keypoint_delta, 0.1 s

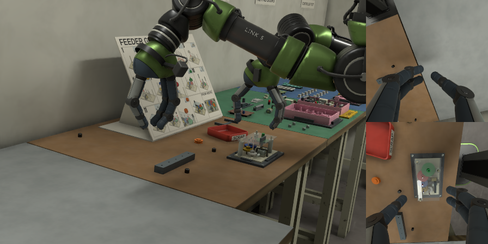R 213 289 1217, 1 100 -3, 89 -2 -45, 78, tips 0 -49 146, 12 46 146, -12 46 146. L -41 243 940, 0 100 0, -81 0 -59, 14, tips 0 16 146, 12 -15 147, -12 -15 146. Base. Camera 391, 2 25 97, 100 -9 0

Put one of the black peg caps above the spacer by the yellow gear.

R488503503519498496476500505t500511490i500487486m500487487 L500500500497500497504500503t500500500i500500500m500500500 B500500500
